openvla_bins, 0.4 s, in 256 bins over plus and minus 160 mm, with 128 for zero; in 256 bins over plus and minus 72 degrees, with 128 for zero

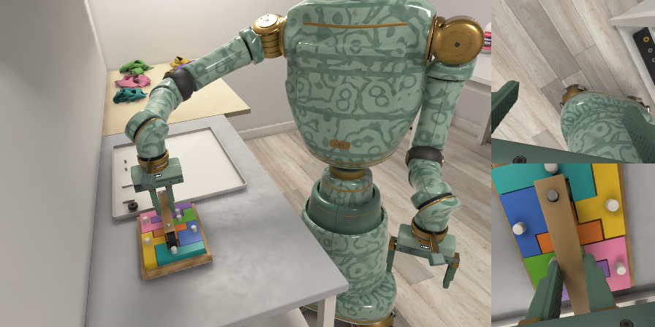R -199 109 857, 7 86 50, -95 21 -23, 23. L 403 259 816, 7 86 51, -89 -18 42, 110. Base. Camera 1373, -7 -86 -51

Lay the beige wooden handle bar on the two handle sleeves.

128 134 131 128 128 128 0 128 128 128 128 128 128 255 128 128 128
